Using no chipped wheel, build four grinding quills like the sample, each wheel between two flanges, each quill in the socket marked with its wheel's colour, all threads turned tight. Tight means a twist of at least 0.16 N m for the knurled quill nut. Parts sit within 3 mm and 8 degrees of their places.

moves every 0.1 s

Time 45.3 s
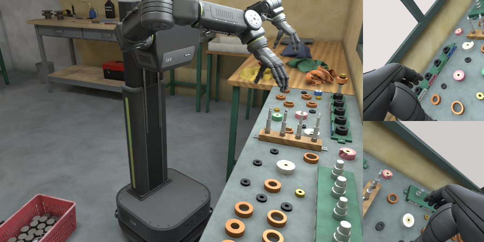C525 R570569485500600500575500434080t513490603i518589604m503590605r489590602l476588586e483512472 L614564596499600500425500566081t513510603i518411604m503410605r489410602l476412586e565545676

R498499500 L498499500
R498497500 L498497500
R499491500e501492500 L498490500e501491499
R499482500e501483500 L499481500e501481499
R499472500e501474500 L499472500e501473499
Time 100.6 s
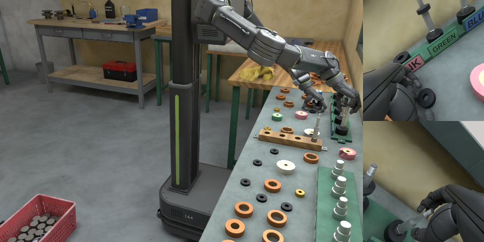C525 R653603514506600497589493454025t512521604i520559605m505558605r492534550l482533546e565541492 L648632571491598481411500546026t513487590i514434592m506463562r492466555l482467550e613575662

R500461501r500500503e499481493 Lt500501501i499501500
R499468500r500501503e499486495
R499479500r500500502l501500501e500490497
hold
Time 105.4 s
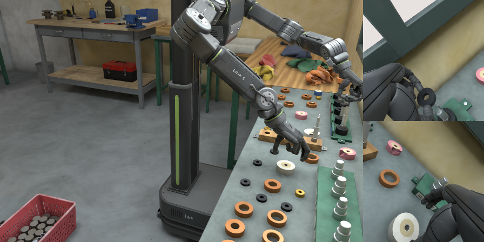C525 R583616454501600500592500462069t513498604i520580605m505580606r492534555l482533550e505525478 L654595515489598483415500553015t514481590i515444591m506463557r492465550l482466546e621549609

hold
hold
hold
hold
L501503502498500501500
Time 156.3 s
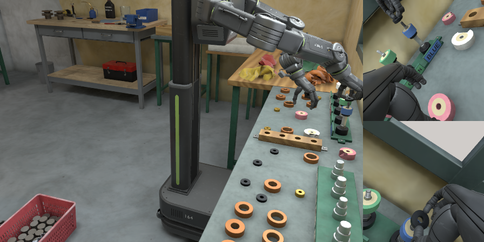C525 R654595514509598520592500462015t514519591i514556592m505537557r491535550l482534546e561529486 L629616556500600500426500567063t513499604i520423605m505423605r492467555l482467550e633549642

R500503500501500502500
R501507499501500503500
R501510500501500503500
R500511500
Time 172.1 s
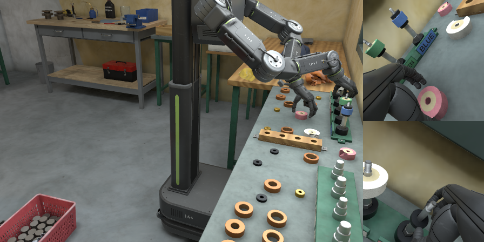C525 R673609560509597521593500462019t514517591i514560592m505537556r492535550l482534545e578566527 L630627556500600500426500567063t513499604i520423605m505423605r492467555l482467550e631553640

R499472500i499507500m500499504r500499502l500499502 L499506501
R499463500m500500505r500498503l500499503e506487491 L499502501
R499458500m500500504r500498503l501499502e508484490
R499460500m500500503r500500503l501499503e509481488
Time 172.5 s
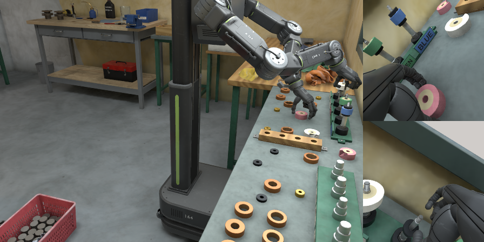C525 R673598560509597521592500462026t513513591i513566592m505537561r492533554l482533548e579563525 L630628556500600500426500567063t513499604i520423605m505423605r492467555l482467550e630554640

R498468500r500500502l500500501e509480488
R498479501l500500501e507485491
Rl500500501
hold
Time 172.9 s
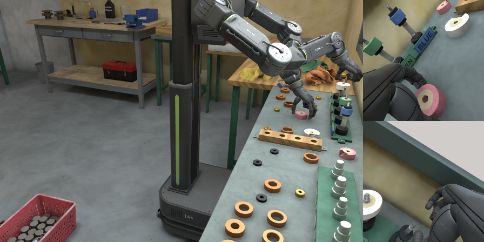C525 R673592560509597521593500462025t513513590i513566592m505537562r492534555l482533550e581558521 L630628556500600500426500567063t513499604i520423605m505423605r492467555l482467550e630554640

hold
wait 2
Lt500494500i500505500m500506500
Lt500489500i500511500m500511500
Lt500488500i500512500m500512500
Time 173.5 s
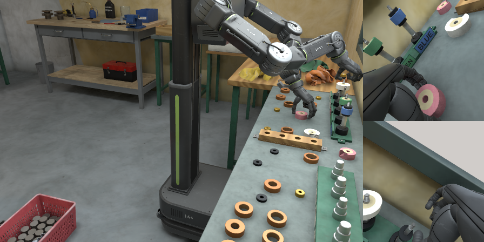C525 R673592560509597521593500462025t513513590i513566592m505537562r492534555l482533550e581558521 L630628556500600500426500567054t513494605i520428605m505428605r492467555l482467550e630554640

Lt500496500i500501500m500502500
Lt501489499i500503500m500503499r500499498l500499499
Lt501479497i499508499m500507498r500500497l501500498
Lt502475495i499512499m500511497
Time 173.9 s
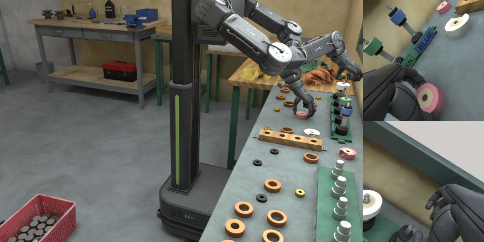C525 R673592560509597521593500462025t513513590i513566592m505537562r492534555l482533550e581558521 L630628556500600500426500567044t513488605i520431606m505432605r492466554l482467549e630554640

Lt501477495r500500498l501500498
R496499496500501500500 Lt502474493i499516497m499516496r500500498l500500498
R489500489500503500500e494495486 Lr500500498l500500498
R479501477500505500500e485496474 Lr500500498l500500498
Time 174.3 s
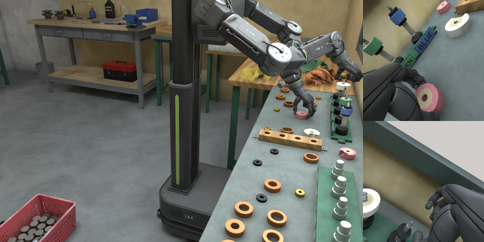C525 R671592558509597521592500461025t513513590i513566592m505537562r492534555l482533550e581558520 L630628556500600500426500567042t513488604i520433605m505433605r492466551l482467546e630554640

R468502465500508500500e475499464
R459503455500510500500 L499495500t501476494i499512498m500512497r499500498l500500498
R453504448500511500500 L499489500t501478496i499511499m501511498r499500498
R451504445500512500500 L505479500500499500500t501480496i499510499m501510498l500499498
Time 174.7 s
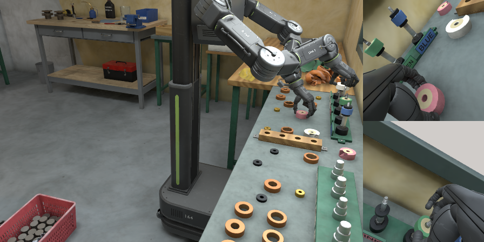C525 R660593544512597520587499451025t513513590i513566592m505537562r492534555l482533550e571559508 L630626556500600500426500567043t513488604i520433605m505433605r492467549l482467544e631554640

R449505444499512501500 L514469502500497500500t501482497i499509499m500509498r500499499
R449506444499512501500e449498464 L525460503500494500500t501484497i499508499m500509498r500499499e512475506
R449507444499512501500e448494466 L536452504500491500500t500485498m500508498r500499499l500499499e514470508
R450508444500512501500 L544448505500490500500t501484497r500499499e514467508
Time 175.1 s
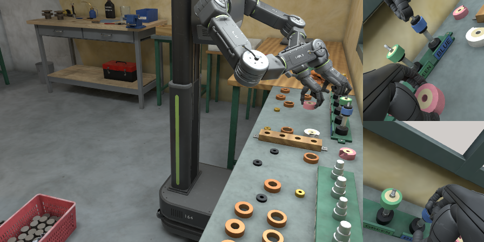C525 R645595526514597518580499440025t513513590i513566592m505537562r492534555l482533550e555559496 L638614557500600500422500562043t513489604i520433605m506433605r492466548l482466543e634548643

R450508444500513501500 L547446505500489500500t501480497i499510499m500510498e513467508
R450508445500513501500 L550447506500488499500t502477496i498511499m499511498r500499499e511468507
R450509445499512501500 L551448505500488499500t502476495i498512498m499512497r500499500e509469505
R450509445499512501500 L554453506500487499500e507473502
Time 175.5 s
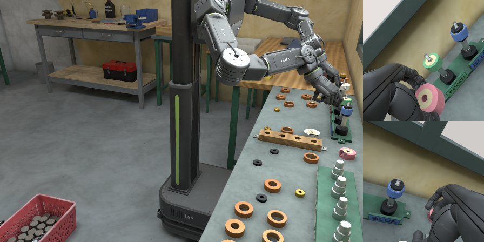C525 R629598508516597516571500430025t513513590i513566592m505537562r492534555l482533550e538555487 L654598559500600500414500552043t513488604i520433605m505433605r492465547l482465543e638537645

R450510445499512500500 L555461506500487500500t501477495e505478499
R450510445500512500500 L552472506500488500500i499511498e503485496
R450511445500512500500 L544485505500490500500e501492494
R450511446500512501500 L531493504500493499500e500497494
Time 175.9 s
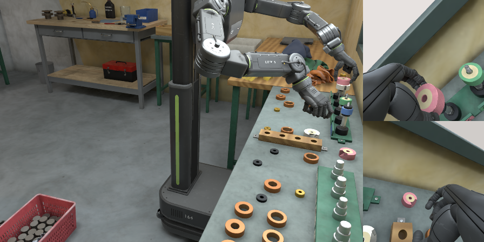C525 R614602490518597514561500421025t513513590i513566592m505537562r492534555l482533550e521547481 L670589560500600500409500541043t513488604i520433605m505433605r492464547l482465543e639531645

R450512446499512501500 L517499503t501478496i499511499m500511498e500498495
R450512446499513501500 Le500499497
R451512446499513501500 Lt501479496i499510499
R451512446499512501500 L500499502t501480496m500510497
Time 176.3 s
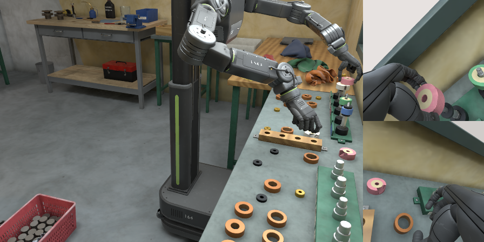C525 R599606472519598511550500413025t513513590i513566592m505537562r492534555l482533550e510537479 L673589561500600500408500539043t512488605i520433605m505433605r492464547l482465543e639531644

R451513446500512500500 Lt501481497
R451514446500512500500 Li499509499
R451514446500512500500 Lm501509498
R451514446499512501500 Lt501480496i499510499
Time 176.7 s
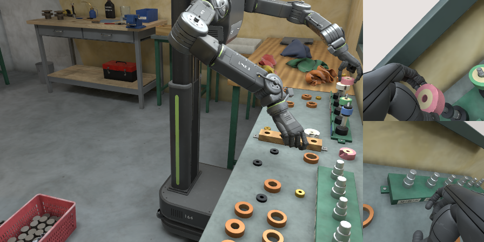C525 R585611454520598509538500408025t513513590i513566592m505537562r492534555l482533550e503528479 L673589561501600500408500539043t512489605i520433605m505433605r492464547l482465543e639531644

R451515447499512501500 Lt501479496m500510498
R451515446499512501500
R451516447499513500500 Lt501478495i499511498
R452516447499512500500 Lm500511497
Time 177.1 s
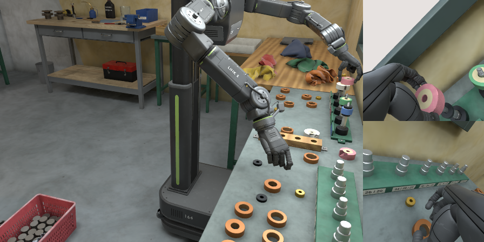C525 R570616436521598506526500403025t513513590i513566592m505537562r492534555l482533550e501525479 L673589561501600500408500539043t512488604i520433605m505433605r492464547l482465543e639531644

R453516449499512500500
R458515455499510501500
R467511464499509501500
R477507476
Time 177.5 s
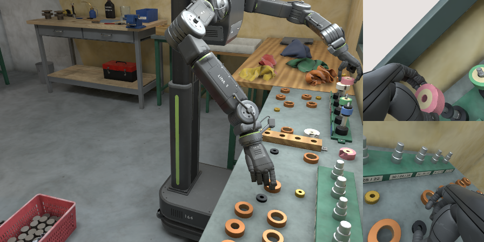C525 R558621422521598503515500401025t513513590i513566592m505537562r492534555l482533550e501527480 L673589561501600500408500539043t512488604i520433605m505433605r492464547l482465543e639531644

Lt502479497i499510499m500510498
hold
R498499499500501500500
R499499501 Lt501481497i499509499m500509498
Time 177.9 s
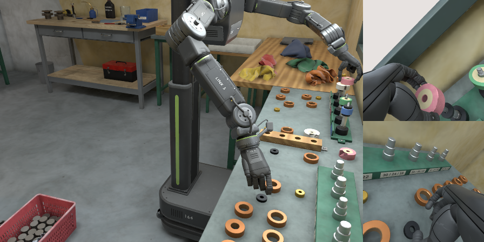C525 R556621419521598503513500401025t513513590i513566592m505537562r492534555l482533550e501529480 L673589561501600500408500539043t513488605i520433605m505433605r492464547l482465543e639531644

Lt501482497
hold
L500502502
L500506504t501481497
L500510505
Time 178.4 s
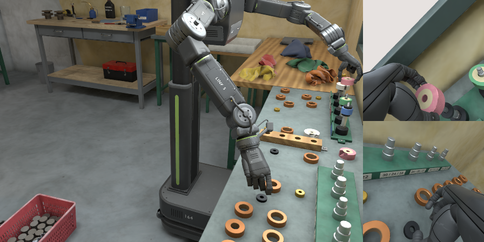C525 R556621419521598503513500401025t513513590i513566592m505537562r492534555l482533550e502529480 L673590561501600500408500539043t513488605i520433605m505433605r492464547l482465543e639531644

L500511504
L499512503
L499514501
L499518501
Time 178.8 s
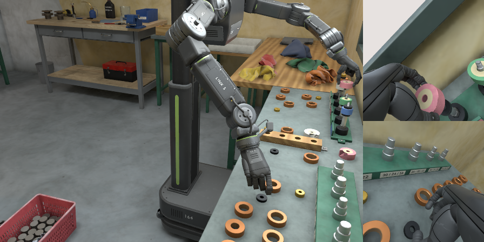C525 R556621419521598503513500401025t513513590i513566592m505537562r492534555l482533550e502529480 L673594561501600500408500539043t513488605i520433605m505433605r492464547l482465543e638534644

L499523501
L499524501
L499521501
L499516502
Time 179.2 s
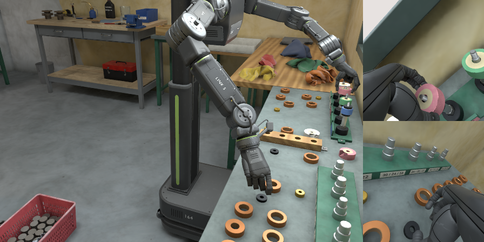C525 R556621419521598503513500401025t513513590i513566592m505537562r492534555l482533550e502529480 L673601561500600500408500538043t513489605i520433605m505433605r492464547l482465543e637538643

hold
hold
hold
hold
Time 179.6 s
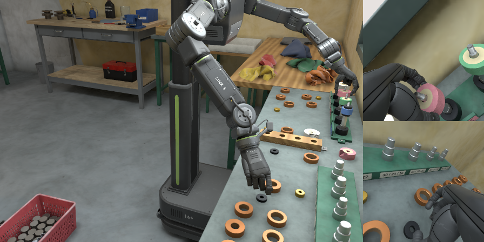C525 R556621419521598503513500401025t513513590i513566592m505537562r492534555l482533550e502529480 L673604561501600500408500539043t513488605i520433605m505433605r492464547l482465543e637539643

R498508502 L500500501t501490499i499505500m500505499
R498516502 Lt500501500i500501500m500501500
R498524502 Li500499500m500499500
R498526502 Lt500501500i500498500m500498500
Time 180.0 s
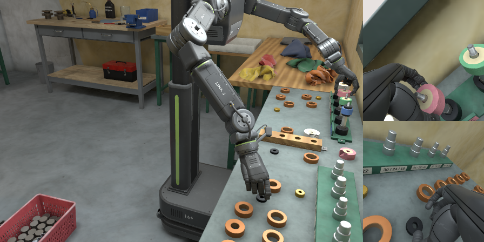C525 R555627419521598503513500401025t513513590i513566592m505537562r492534555l482533550e502532480 L673604561501600500408500539046t513491605i520432606m505432605r492464547l482465543e637539643

R498524502 L499495501t500501500i500497500m500497500
R499519502 L499489502t500502500i500497500m500497500
R499511502 L499479502t500508500i500492500m500492500r500500501l500500502
L499471502t500507500i500494500m500494500r500502505l500501502e504485504
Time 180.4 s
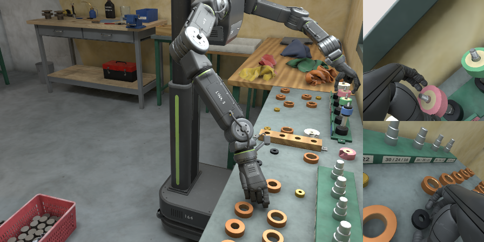C525 R555632420521598503513500401025t513513590i513566591m505537562r492534555l482533550e504538481 L673600562501600500408500539056t513495605i520426606m505426605r492464548l482465543e637538644

L499469501l500502505e504483503
L500471501t500501500r500501503l500501503e504484501
Rt500499500 L500481500r500500502e502490501
L500489501r500500502l501500501e501495500
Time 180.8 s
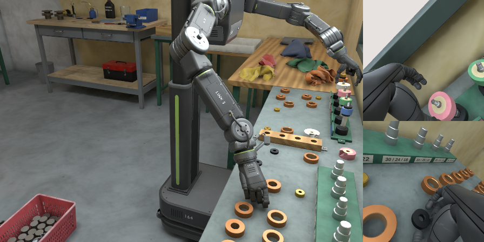C525 R555633420521598503513500401025t513513590i513566591m505537562r492534555l482533550e504539481 L673592562501600500408501538061t513498605i520424606m505424605r492466552l481467547e639533645

Ll501500501e500498500
Ri499500500 Lr500500502
Rt501499501 Lr500500502l500500501
Ll500500501
Rt501501500i500497500 Lt500499500i500502500m500503500l500500502
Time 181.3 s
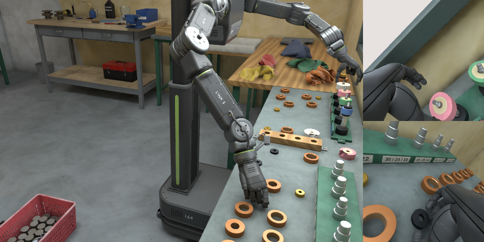C525 R555633420521598503513500401025t513513590i513566591m505537562r492534555l482533550e504538481 L673591562501600500408500539061t513498605i520424606m505424605r492466555l482467549e639532645

Rt500504500i500495500 Lt500494500i500507500m500508500
Lt500490500i500511500m500510500
Rt500504500i501495500 Lt500490500m500505500
Ri500495500 Lt500498500i500504500m500504500
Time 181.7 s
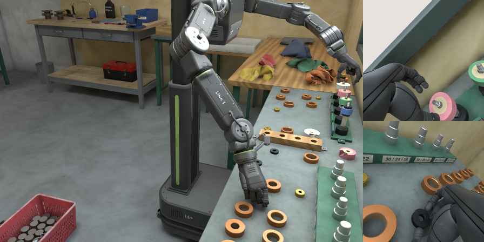C525 R555633420521598503513500401019t514517590i514560591m505537562r492534555l482533550e504539481 L673592562501600500408500539043t513488605i520434606m505433605r492466555l482467550e639532645

Lt500497500i500502500
Rt500502500i500495500 Lt500499500i500502500
Rt500503500i500495500 Lt500494499i499504499m500503499r500500498l500500499
Rt500500501i500499500 Lt500500499i500501500m500501500r499500500l500501500
